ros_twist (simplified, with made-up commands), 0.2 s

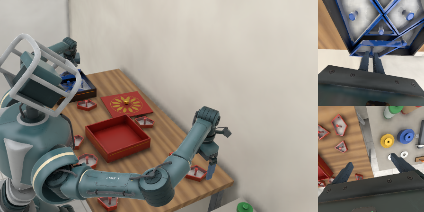R 499 -334 241, 0 1 -100, 0 -100 -1, 110. L 425 761 91, 9 35 -93, -97 26 0, 13. Base. Camera -192 -1029 1103, 48 68 -55, 85 -53 9

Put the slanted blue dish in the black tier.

right_twist: {linear: {x: 0.000, y: 0.000, z: 0.000}, angular: {x: 0.00, y: 0.00, z: 0.00}}
right_gripper: {position: 0.110}
left_twist: {linear: {x: 0.000, y: 0.004, z: -0.085}, angular: {x: 0.00, y: 0.00, z: 0.00}}
left_gripper: {position: 0.000}
cmd_vel: {linear: {x: 0.000, y: 0.000}, angular: {z: 0.00}}
